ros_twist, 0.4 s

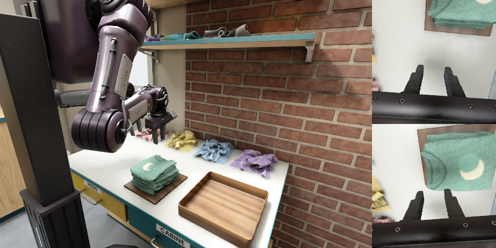R 284 -121 197, 14 11 -98, -99 2 -14, 36. L 288 31 198, 14 -10 -98, -99 1 -14, 36. Base. Camera -293 -651 530, 79 53 -32, 56 -83 1

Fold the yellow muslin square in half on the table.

right_twist: {linear: {x: 0.005, y: 0.006, z: -0.001}, angular: {x: 0.00, y: 0.01, z: 0.00}}
right_gripper: {position: 0.036}
left_twist: {linear: {x: 0.005, y: 0.006, z: -0.002}, angular: {x: 0.00, y: 0.01, z: 0.00}}
left_gripper: {position: 0.036}
cmd_vel: {linear: {x: 0.002, y: 0.001}, angular: {z: 0.001}}
